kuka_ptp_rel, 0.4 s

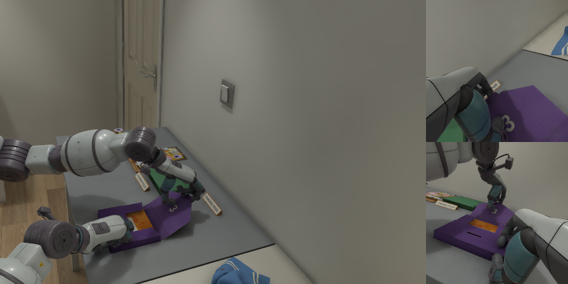R joints 31 34 -30 123 15 -52 48, 634 -71 18, 24 41 -88, 96 5 29, 8, tips 24 38 133, 26 79 135, 9 54 93. L joints 66 13 -37 84 18 -71 25, 879 15 47, 9 -2 -100, -97 21 -9, 26, tips 24 -26 133, 25 -90 135, 8 -54 93. Torso joints 465. Base. Camera 462 -886 713, 45 80 -40, 89 -45 9

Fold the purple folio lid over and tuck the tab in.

R: PTP_REL {A1 0.03, A2 -0.01, A3 -0.01, A4 -0.05, A5 0.03, A6 0.01, A7 -0.01}
R: GRIP(9.0)
L: PTP_REL {A1 -6.83, A2 2.07, A3 0.74, A4 7.06, A5 -9.96, A6 12.23, A7 4.44}
L: GRIP(26.1)
